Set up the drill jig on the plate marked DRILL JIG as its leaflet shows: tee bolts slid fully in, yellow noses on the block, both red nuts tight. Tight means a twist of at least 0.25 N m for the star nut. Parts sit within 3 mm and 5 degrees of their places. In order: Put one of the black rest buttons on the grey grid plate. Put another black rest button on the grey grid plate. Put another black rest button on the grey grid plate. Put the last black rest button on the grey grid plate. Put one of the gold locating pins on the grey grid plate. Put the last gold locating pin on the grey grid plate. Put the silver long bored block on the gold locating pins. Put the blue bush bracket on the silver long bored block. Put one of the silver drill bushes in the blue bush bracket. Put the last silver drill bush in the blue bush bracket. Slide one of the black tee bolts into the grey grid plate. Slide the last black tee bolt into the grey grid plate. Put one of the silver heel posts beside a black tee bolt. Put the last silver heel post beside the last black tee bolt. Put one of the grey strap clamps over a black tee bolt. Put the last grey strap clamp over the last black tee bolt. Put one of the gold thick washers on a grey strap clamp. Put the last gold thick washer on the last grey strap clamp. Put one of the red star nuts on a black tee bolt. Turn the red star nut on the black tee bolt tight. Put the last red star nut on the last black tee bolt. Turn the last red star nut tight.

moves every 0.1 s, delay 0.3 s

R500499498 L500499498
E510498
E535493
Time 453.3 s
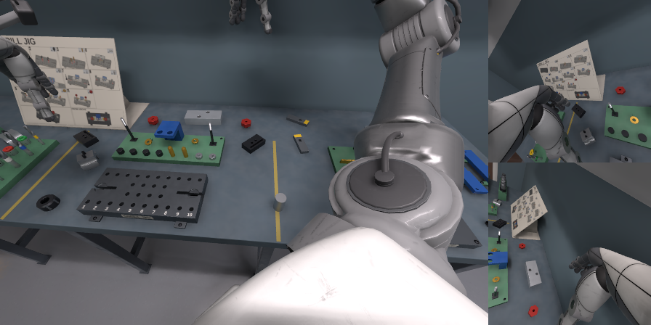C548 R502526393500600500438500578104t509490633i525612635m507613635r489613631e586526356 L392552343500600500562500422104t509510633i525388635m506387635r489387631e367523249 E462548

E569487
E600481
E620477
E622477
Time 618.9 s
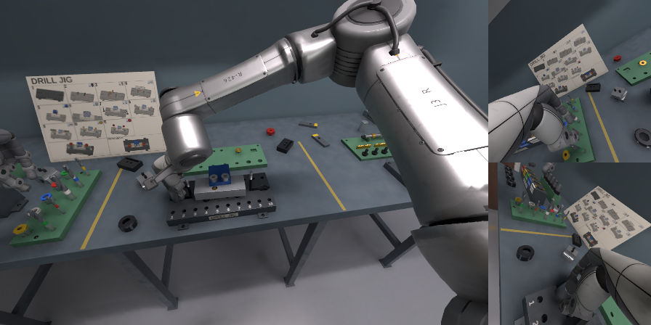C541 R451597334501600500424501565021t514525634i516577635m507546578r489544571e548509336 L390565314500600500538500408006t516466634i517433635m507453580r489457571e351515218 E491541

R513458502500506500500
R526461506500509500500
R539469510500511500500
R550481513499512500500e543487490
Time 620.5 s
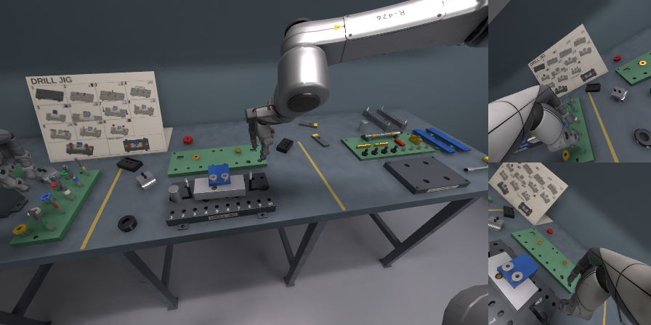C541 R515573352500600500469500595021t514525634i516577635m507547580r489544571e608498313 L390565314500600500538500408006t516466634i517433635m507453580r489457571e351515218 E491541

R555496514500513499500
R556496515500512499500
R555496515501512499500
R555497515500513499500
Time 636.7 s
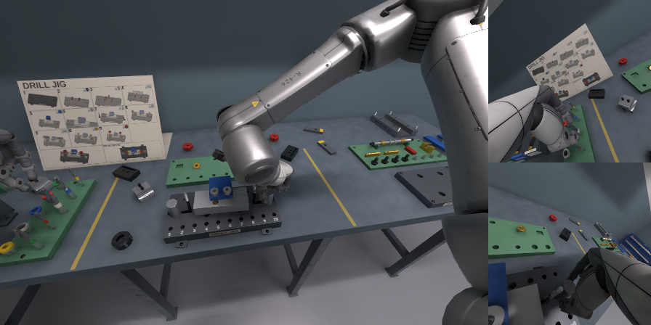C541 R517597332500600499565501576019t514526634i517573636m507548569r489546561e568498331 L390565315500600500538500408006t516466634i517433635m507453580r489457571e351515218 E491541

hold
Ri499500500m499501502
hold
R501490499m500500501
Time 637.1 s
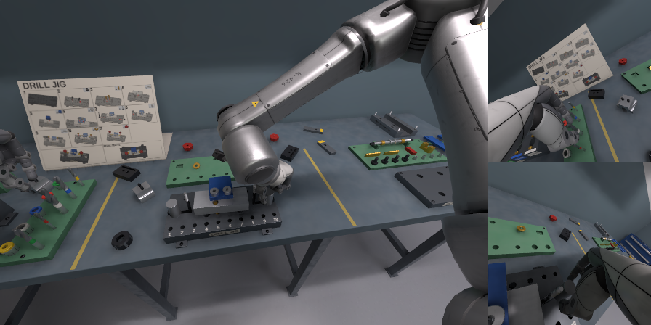C541 R517597332500600499565501576021t514525634i517577636m507547578r489543570e568499331 L390565315500600500538500408006t516466634i517433635m507453580r489457571e351515218 E491541

R502477500m500500501
R511473509500502500500
R523478522500504500500t500499500
R533484533500505501500t500498500i500501500
R537486538500506501500
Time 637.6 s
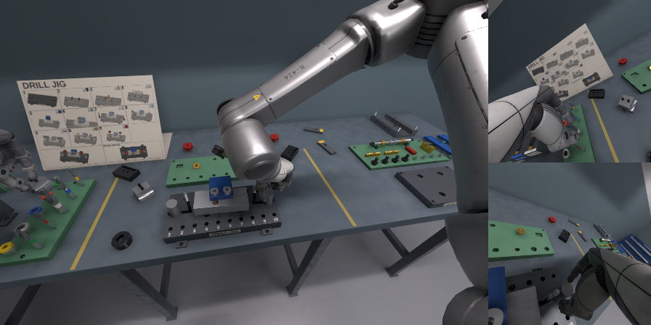C541 R517593332500600499565501576021t514525634i516577636m507547580r489543571e570496329 L390565314500600500538500408006t516466634i517433635m507453580r489457571e351515218 E491541

R538486539500506500500e537501485
R538486538501507499500
R538486538501507499500
R538486538501506500500
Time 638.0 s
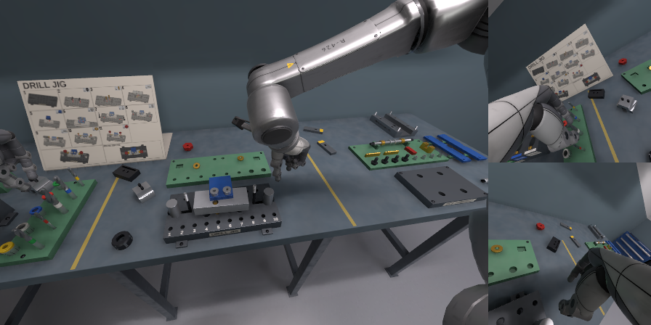C541 R528585345499600499570502571023t514523634i516578636m507547580r489543571e587495323 L390565315500600500538500408006t516466634i517433635m507453580r489457571e351515218 E491541

R539486539501506500500
R539487539501507500500
R538487539501507499500e511503495
R537486539501506499500e507502497
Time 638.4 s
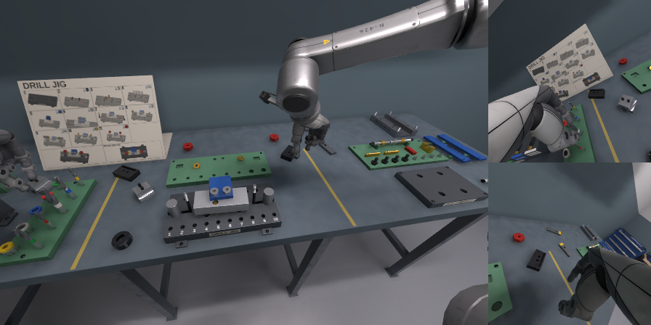C541 R546578363499600498577502563024t514523634i516578636m507547580r489543571e603497316 L390565314500600500538500408006t516466634i517433635m507453580r489457571e351515218 E491541

R537485539501506500500e505504499
R537487538502506500500e502506502
R537494538502506499500e499508506
R537504538501507499500e496512511
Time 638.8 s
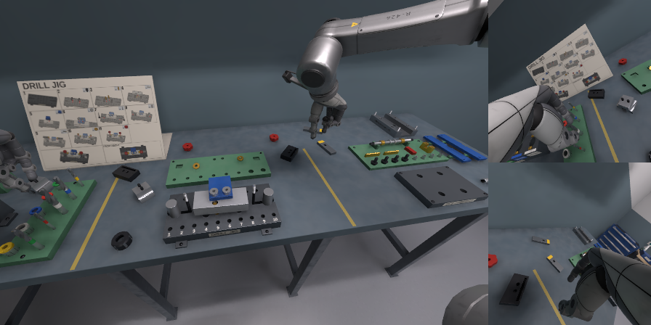C541 R560574378499600498583502556024t514523634i516578636m507547580r489543571e606498314 L390565314500600500538500408006t516466634i517433635m507453580r489457571e351515218 E491541

R532520534501507500500e493517515
R525536527502506500500
R517547518502506499500
R509552510502506499500
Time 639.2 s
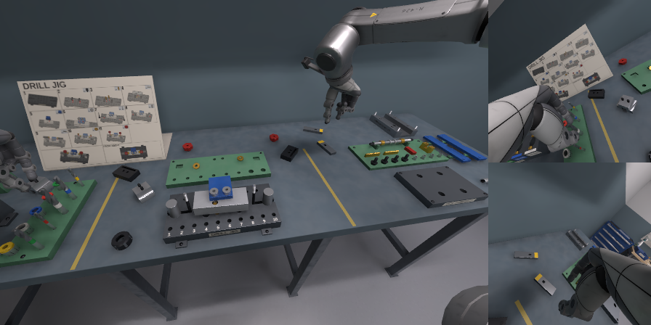C541 R576571395499600498588501548024t514523634i516578636m507547580r489543571e607501316 L390565314500600500538500408006t516466634i517433635m507453580r489457571e351515218 E491541

R504548504501505500500
R501539501501504500500
R500524500
hold
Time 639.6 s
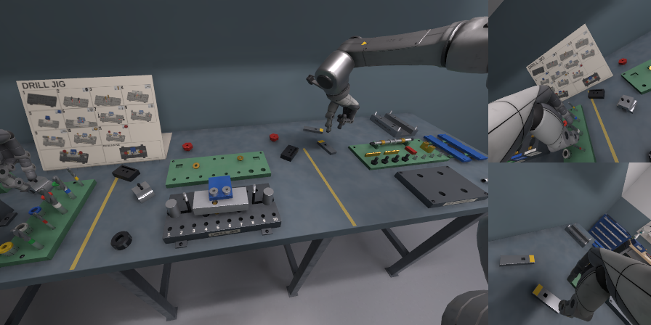C541 R584589404500600499592501540024t514523634i516578636m507547580r489543571e604511323 L390565314500600500538500408006t516466634i517433635m507453580r489457571e351515218 E491541

hold
R500499498
R500500499
R500507500500501500500
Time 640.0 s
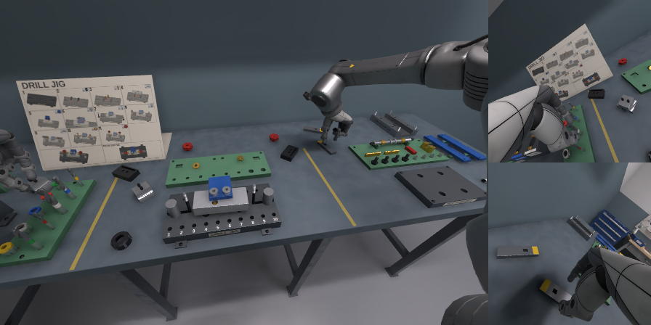C541 R584600404500600500593501537024t514523634i516578636m507547580r489543571e603516326 L390565314500600500538500408006t516466634i517433635m507453580r489457571e351515217 E491541

R500517500
R500520500501501499500
R500518500
R500511499
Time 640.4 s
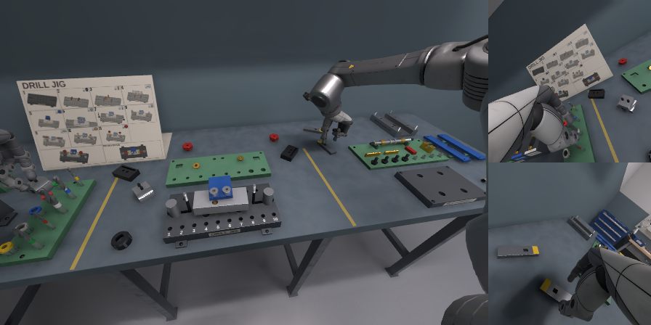C541 R584602405500600500593501536024t514523634i516578636m507547580r489543571e602518327 L390565314500600500538500408006t516466634i517433635m507453580r489457571e351515218 E491541

hold
hold
R501501499t500501500i500499500
Rt501504500i500495500
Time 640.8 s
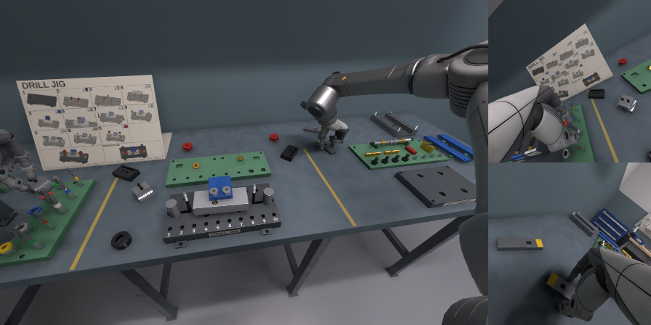C541 R584609405501600500594499535024t514523634i516578636m507547580r489543571e601520328 L390565314500600500538500408006t516466634i517433635m507453580r489457571e351515218 E491541

Rt501505500i500494500
hold
Rt501504500i500493499
Rt500503500i500493499
Rt500503500i500493499
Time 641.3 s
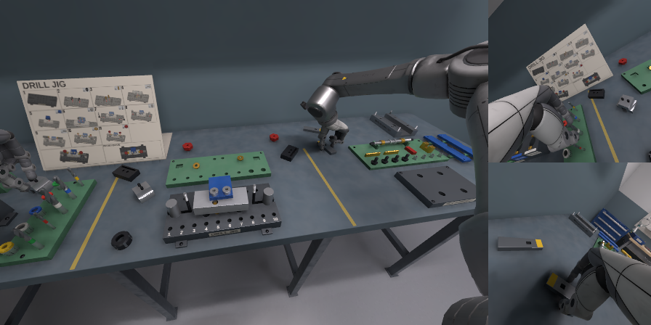C541 R584609405501600501594499535020t514526634i516577636m507547580r489543571e601520328 L390565314500600500538500408006t516466634i517433635m507453580r489457571e351515218 E491541

Rt500503500i500498500
Rt499500500i500499500
Rt500508498i501492498m500500499r500500499
Rt501515496i502484496m500500496r500500497
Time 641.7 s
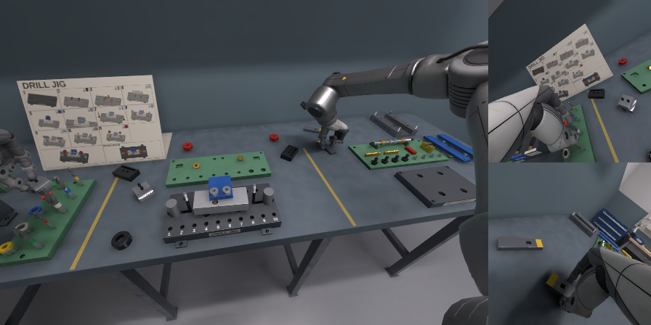C541 R584609405500600501594499535014t515529634i516572635m507547580r489543571e601520328 L390565314500600500538500408006t516466634i517433635m507453580r489457571e351515218 E491541

Rt501519494i503480493
Rt501518495i503481494m500500497r500500497
Rt501519494i503481494m500500497r500500497
Rt501519494m500500497r500500497
Rt501519494m500500497r500501497
Rt501519494m500500497r500501497
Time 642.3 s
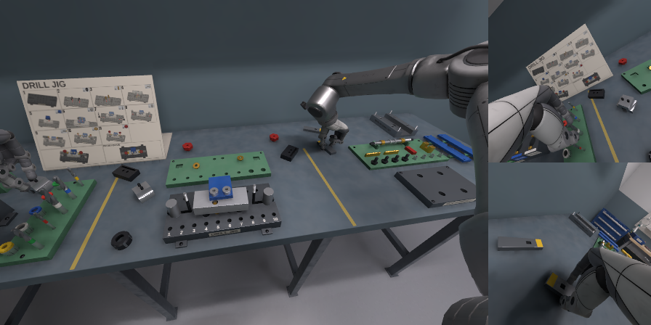C541 R584609405501600501594499535011t515531634i516569635m507547576r489543568e601521328 L390565314500600500538500408006t516466634i517433635m507453580r489457571e351515218 E491541

Rt501519495m500500497r500501497
R501497499t501519495m500500497r500501497
R501493499t501519495m500500497
R500480499500497501500t501519494m500501497r500501498
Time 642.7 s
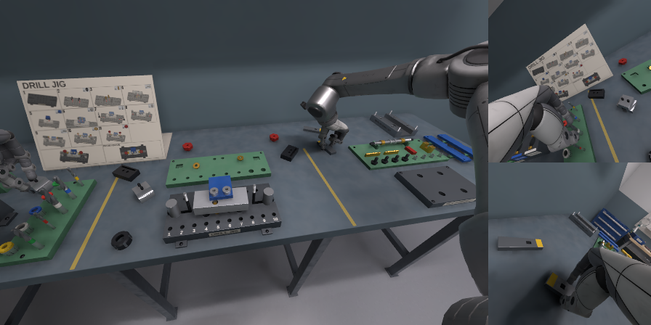C541 R584609405501600501594499535011t515531634i516569635m507547572r489544563e601521328 L390565314500600500538500408006t516466634i517433635m507453580r489457571e351515218 E491541

R499464497500492501500t501519494r500502499
R497452495500488500500t501519494m500501499e509475485
R494447492500485500500t501519494e510472482
R488447488500484500500t501519494
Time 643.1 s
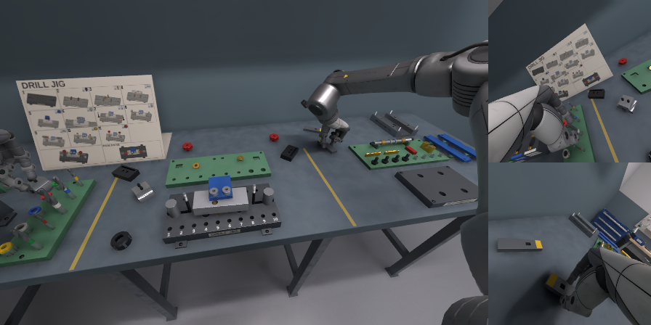C541 R584604404500600500592500538012t515531634i516570635m507548568r489546560e604516325 L390565314500600500538500408006t516466634i517433635m507453580r489457571e351515217 E491541

R483451482500483500500t501519494
R475460475499483500500t501519494
R468470469499483500500t501519494
R464483464499483500500t501519494
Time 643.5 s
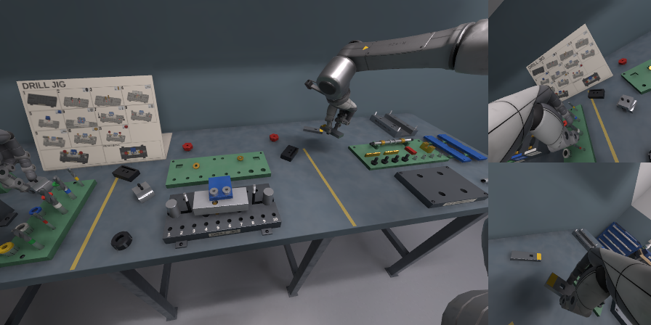C541 R580583401500600501582499558012t515531634i516570635m507548568r489547560e609505316 L390565314500600500538500408006t516466634i517433635m507453580r489457571e351515218 E491541

R461493461499483501500t501519494
R460500461499484501500t501519494
R461501461499484500500t501519494e498492497
R460501460499483500500t501519494e495491498
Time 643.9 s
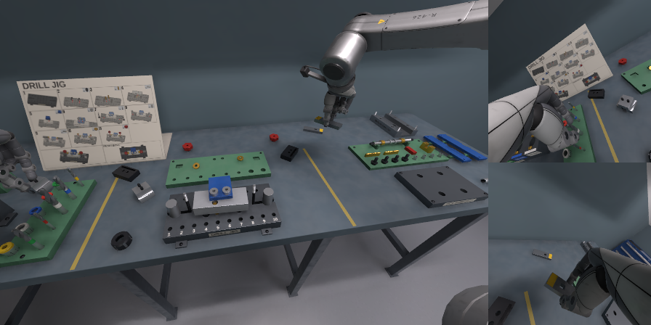C541 R567572388501600501565499576012t515531634i516570635m507548568r489547560e613500310 L390565314500600500538500408006t516466634i517433635m507453580r489457571e351515218 E491541

R460500460499483501500t501519494e494493500
R460501460499483501500t501519494e492494502
R460501460499483501500t501519494e489493504
R460501461499483500500t501519494e486493507
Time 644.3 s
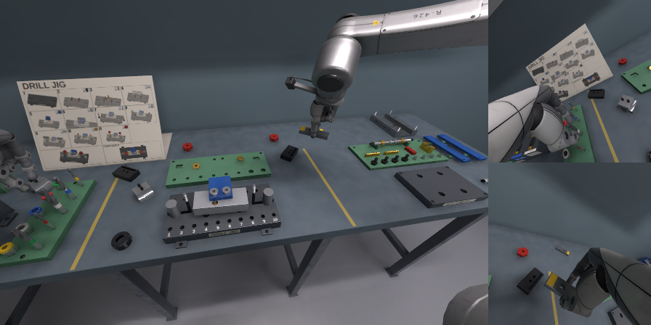C541 R550573371501600501544499590012t515531634i516570635m507548568r489547560e612497308 L390565314500600500538500408006t516466634i517433635m507453580r489457571e351515218 E491541

R460500461499483500500t501519494e483492508
R460500461499483501500t501519494e480491509
R461501460499483501500t501519494e477491509
R461504460499484501500t501519494
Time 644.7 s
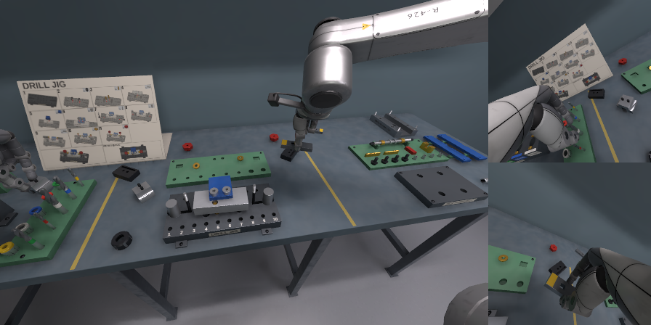C541 R535573357501600501524499597012t515531634i516570635m507548568r489547560e608494310 L390565315500600500538500408006t516466634i517433635m507453580r489457571e351515218 E491541

R461507461499484501500t501519494
R469512469499486501500t501519494
R480517479499490500500t501519494
R491515489t501519494
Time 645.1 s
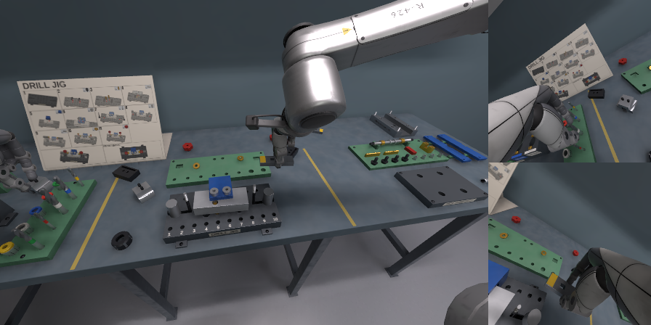C541 R519574341501600501499499600012t515531634i516570635m507548568r489547560e599490313 L390565315500600500538500408006t516466634i517433635m507453580r489457571e351515218 E491541

R497507495499498501500t501519494
Rt501519494
Rt501519494
Rt501519494
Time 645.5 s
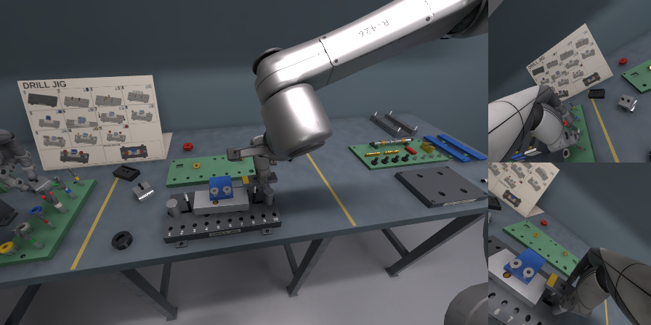C541 R509581331501600500484500599012t515531634i516570635m507548568r489547560e589490319 L390565315500600500538500408006t516466634i517433635m507453580r489457571e351515218 E491541

R501499498500501501500t501519494
R502501497500502502500t501519494
R502502497t501519494
R502503499t501519494
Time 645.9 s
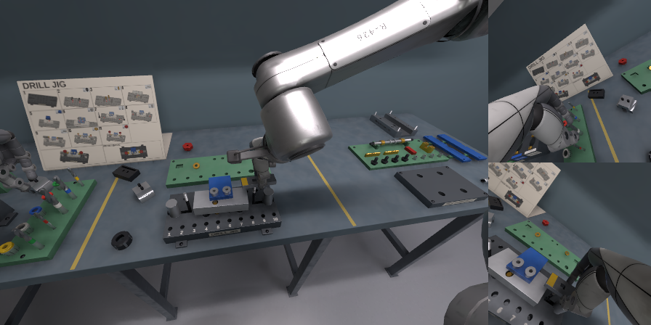C541 R509581331500600499484501599012t515531634i516570635m507548568r489547560e589490319 L390565315500600500538500408006t516466634i517433635m507453580r489457571e351515218 E491541

R501504499t501519494
R501504499t500519494
R501504499t500519494e496500502
R501505499t500519494
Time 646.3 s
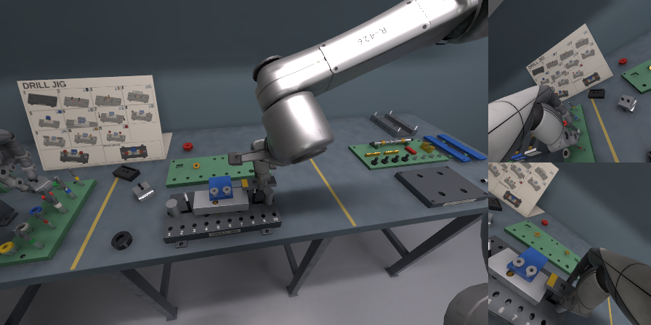C541 R509582331499600499485500599012t515531634i516570635m507548568r489547560e589491320 L390565315500600500538500408006t516466634i517433635m507453580r489457571e351515218 E491541

R501504499t500519494
R502504499t500519494
R502504499t500519494
R501505499t500519494
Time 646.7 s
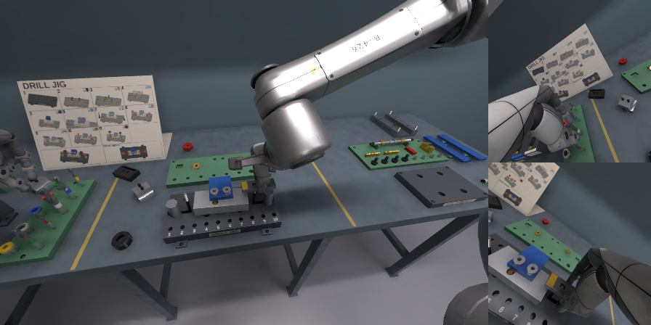C541 R509585330499600499485501599012t515531634i516570635m507548568r489547560e588492321 L390565315500600500538500408006t516466634i517433635m507453580r489457571e351515218 E491541

R501504499t500519494
R501504499t500519494
R501504499t500519494
R501504499t500519494
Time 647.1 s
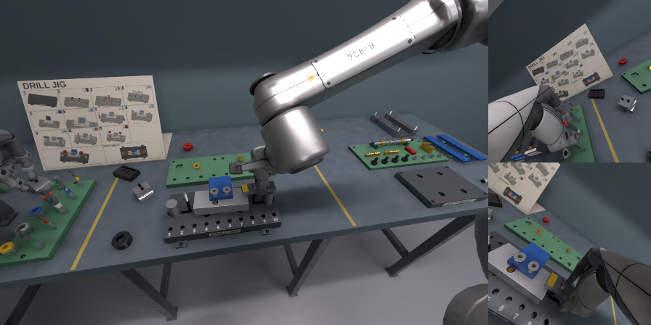C541 R509587331499600499486500599012t515531634i516570635m507548568r489547560e587493322 L390565315500600500538500408006t516466634i517433635m507453580r489457571e351515218 E491541

R501504499t500519494
R501504499t500519494
R501503499t500519494
R501499499t500519494
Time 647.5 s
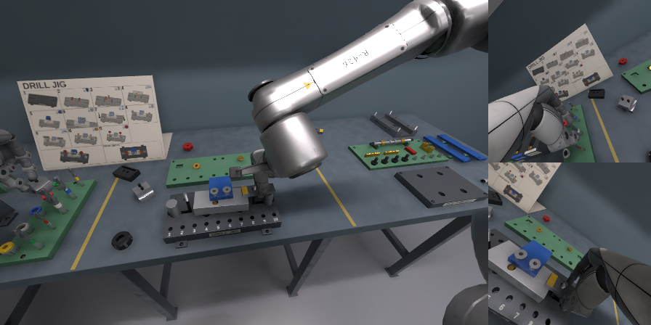C541 R509589331499600499485500599012t515531634i516570635m507548568r489547560e586495324 L390565315500600500538500408006t516466634i517433635m507453580r489457571e351515218 E491541

Rt500518494
Rt500518494
Rt500518494
Rt500519494
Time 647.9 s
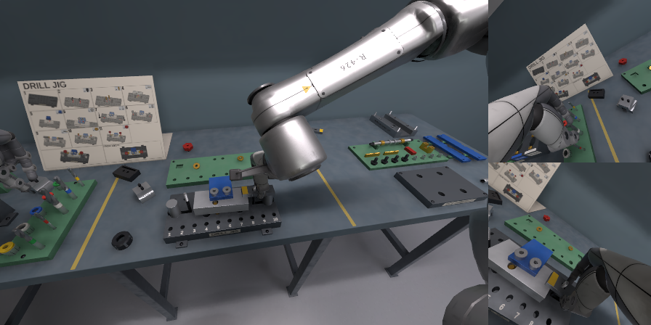C541 R509590331499600499486500599012t515531634i516570635m507548568r489547560e586495324 L390565315500600500538500408006t516466634i517433635m507453580r489457571e351515218 E491541

Rt500519494
Rt500519494
Rt500519494
R501500499t500518494
R501501499500499500500t500518494
Rt500519494
R502501499t500518495
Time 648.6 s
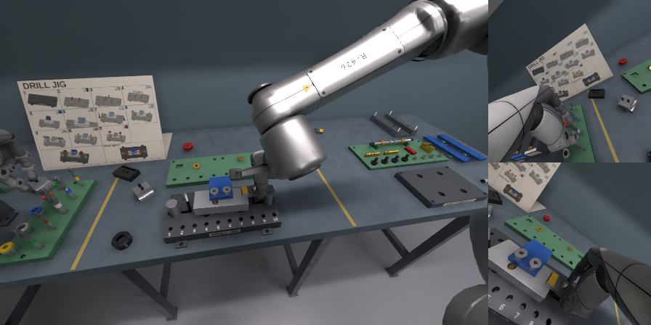C541 R509590331499600499485500599012t515531634i516570635m507548568r489547560e586495324 L390565315500600500538500408006t516466634i517433635m507453580r489457571e351515218 E491541

Rt500518495
R501501499t500518495
Rt500519495
R501499499t500519495
